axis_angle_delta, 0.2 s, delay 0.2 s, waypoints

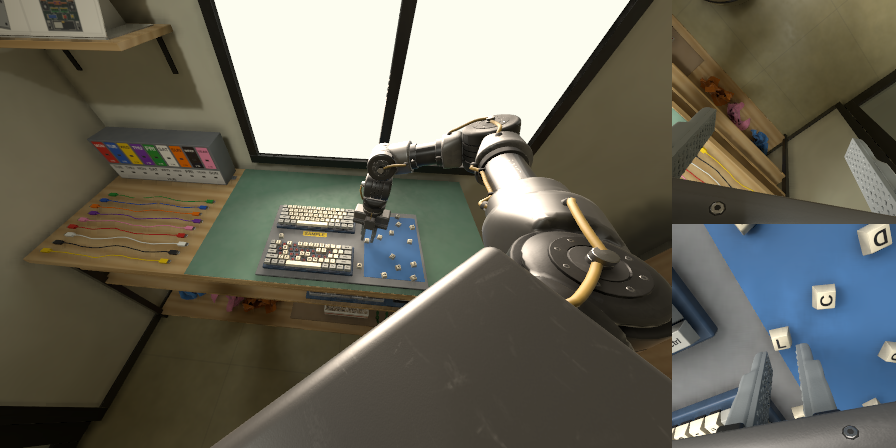R 449 -386 825, -10 12 -99, -77 -64 0, 22. L 432 450 1195, 0 0 -100, 0 100 0, 110. Head -33 50. Camera 115 -41 1458, 54 -35 -77, -54 -84 0

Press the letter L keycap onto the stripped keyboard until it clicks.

right position: 0.0 0.1 -0.8; rotation: -0.61 0.04 -0.79 0.4
left position: -0.1 0.0 0.0; rotation: 0.01 -0.01 1.00 0.7
